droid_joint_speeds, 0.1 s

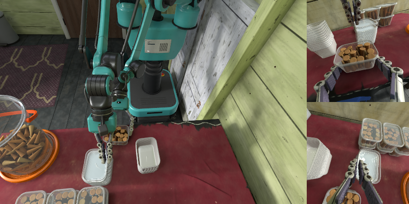R joints 9 63 129 5 54 -8, 846 -286 98, 59 -2 -81, -4 -100 -1, 5. L joints -42 79 149 -48 44 -122, 716 -258 17, 88 -9 -47, -10 -99 0, 95. Torso joints 103. Camera 1036 -180 658, -60 12 -79, 11 99 7

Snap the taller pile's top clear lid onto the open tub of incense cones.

[0.26, -0.09, 0.08, 0.91, 0.40, -1.67, 1.00, 0.00, 0.00, 0.00, 0.00, 0.00, 0.00, 0.19, 0.000]
